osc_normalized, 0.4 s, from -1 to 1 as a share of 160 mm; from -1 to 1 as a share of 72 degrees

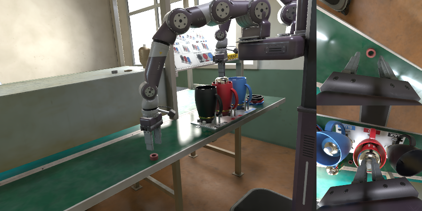R 350 -13 1002, 0 -1 -100, -34 94 -1, 18. L 260 596 814, 0 0 -100, -34 94 0, 53. Base. Camera -418 1100 1197, 75 -61 -25, -64 -76 -9

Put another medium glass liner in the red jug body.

[-0.010, -0.001, -0.233, 0.000, 0.000, 0.000, 0.73, 0.000, 0.001, 0.000, 0.000, 0.000, 0.000, -0.14, 0.000, 0.000, 0.000]
